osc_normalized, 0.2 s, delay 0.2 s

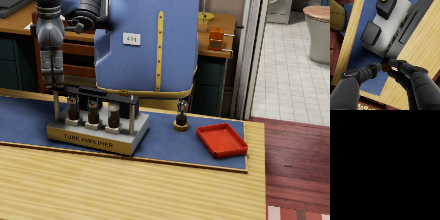R 614 -238 190, 0 0 -100, 98 18 0, 14, tips 0 -19 176, 15 19 177, -15 18 177. Camera 1725 33 725, -87 3 -49, 1 100 5

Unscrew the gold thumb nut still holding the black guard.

[0.004, -0.004, 0.006, 0.004, -0.002, 0.582, 1.00, 0.000, 0.000, 0.000, 0.000, 0.000, 0.000, 0.000, 0.000, 0.000]
